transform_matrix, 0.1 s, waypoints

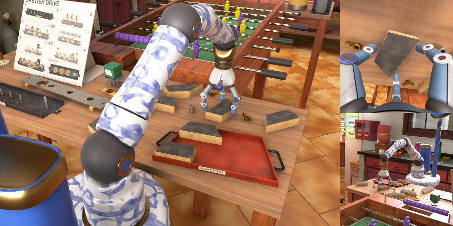R 607 -131 37, -2 0 -100, 41 91 -1, 95, tips 0 -56 147, 48 28 147, -48 27 146. Base. Camera -375 -302 627, 79 29 -54, 34 -94 -1
matrix: -0.910 0.413 -0.020 0.607 0.413 0.911 -0.003 -0.131 0.017 -0.011 -1.000 0.037; gripper: 0.095; thumb: 0.000 -0.056 0.147; index: 0.048 0.028 0.147; middle: -0.048 0.027 0.146
base: 0.000 0.000 0.000

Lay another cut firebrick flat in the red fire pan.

matrix: -0.904 0.427 -0.014 0.607 0.427 0.904 -0.001 -0.131 0.012 -0.007 -1.000 0.031; gripper: 0.072; thumb: 0.000 -0.046 0.147; index: 0.038 0.022 0.147; middle: -0.039 0.022 0.147
base: 0.001 0.000 0.000
